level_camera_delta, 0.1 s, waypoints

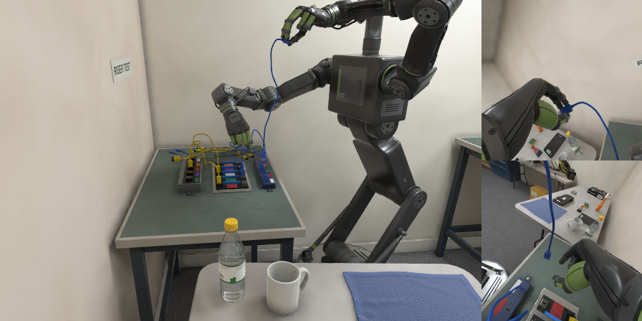R 29 369 1114, 32 95 5, 21 -2 -98, 15, tips 15 25 124, 15 69 125, 7 43 74, -10 40 66, -22 40 59. L 143 -2 1037, -61 74 -27, 52 64 57, 12, tips 14 -31 124, 24 -59 125, 6 -59 125, -10 -43 56, -22 -42 50. Base. Camera 553, 0 35 94, 100 1 0

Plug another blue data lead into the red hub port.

R514503481500500500501t500500500i500500500m500500500r500500500l501500499 L500500500500500500488t503487496i499506498m499508496r500500500l501500501 B501500500
